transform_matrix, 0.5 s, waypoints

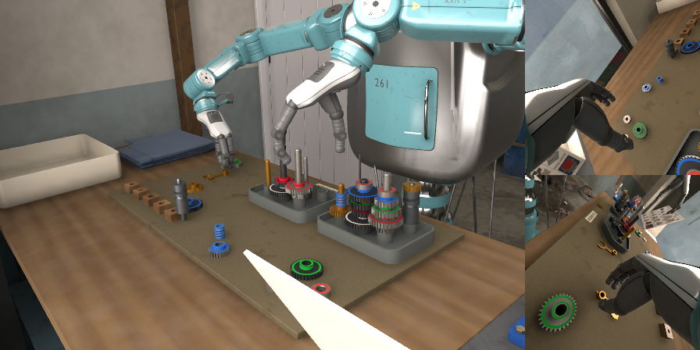R 426 -338 849, 0 0 -100, 26 97 0, 31, tips 16 24 125, 24 70 126, 7 70 125. L 567 150 1013, -1 0 -100, -94 34 1, 79, tips 15 1 124, 24 -94 125, 6 -94 125. Base. Camera 1048 652 1227, -57 -75 -34, -78 62 -6
right matrix: -0.967 0.256 -0.001 0.426 0.256 0.967 0.002 -0.338 0.002 0.001 -1.000 0.849; gripper: 0.031; thumb: 0.016 0.024 0.125; index: 0.024 0.070 0.126; middle: 0.007 0.070 0.125
left matrix: -0.336 -0.942 -0.006 0.567 -0.942 0.336 -0.001 0.150 0.003 0.006 -1.000 1.013; gripper: 0.079; thumb: 0.015 0.001 0.124; index: 0.024 -0.094 0.125; middle: 0.006 -0.094 0.125
base: 0.000 0.000 0.000

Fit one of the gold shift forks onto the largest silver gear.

right matrix: -0.969 0.248 -0.002 0.425 0.248 0.969 -0.008 -0.337 0.000 -0.008 -1.000 0.831; gripper: 0.019; thumb: 0.016 0.031 0.125; index: 0.024 0.063 0.126; middle: 0.007 0.065 0.125
left matrix: -0.336 -0.942 -0.007 0.567 -0.942 0.336 -0.001 0.150 0.003 0.006 -1.000 1.013; thumb: 0.015 0.000 0.124; index: 0.024 -0.094 0.126
